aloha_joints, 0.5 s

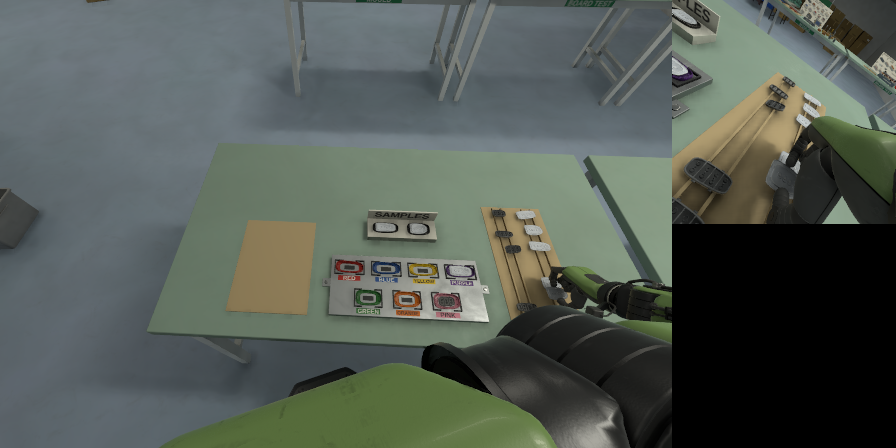R joints -53 68 66 13 84, 194 -631 23, -4 3 -100, 95 -32 -4, 16, tips 17 25 107, 17 69 107, 7 44 65, -10 42 58. Torso joints 791. Base. Camera 117 -21 749, 52 -16 -84, -29 -96 0
[-0.920, 1.193, 1.158, 0.225, 1.468, 0.17, 0.017, 0.025, 0.107, 0.017, 0.069, 0.107, 0.007, 0.044, 0.065, -0.010, 0.042, 0.058, 0.791, 0.000, 0.000, 0.000]

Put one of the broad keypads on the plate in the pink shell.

[-0.908, 1.214, 1.498, -0.075, 1.456, 0.01, 0.017, 0.028, 0.106, 0.018, 0.065, 0.106, 0.007, 0.044, 0.065, -0.010, 0.041, 0.058, 0.791, 0.000, 0.000, 0.000]
